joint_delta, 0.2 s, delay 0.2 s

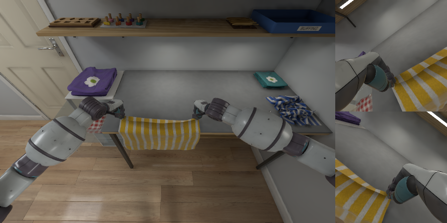R joints 56 50 -61 112 23 -63 57, 683 -182 855, 9 2 -100, 99 10 10, 0, tips 19 50 153, 31 58 153, 4 59 154. L joints 34 46 -28 109 30 -62 30, 687 287 854, 9 -2 -100, -99 12 -9, 0, tips 17 -51 153, 29 -57 153, 3 -61 154. Torso joints 521. Base. Head 0 49. Camera 163 0 1493, 66 0 -75, 0 -100 0

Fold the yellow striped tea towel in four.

R535465495423521524471500t507537482i497478489m503489494 L559461483424508503467500t509462482i498520489m504513493 B500500500 E500499
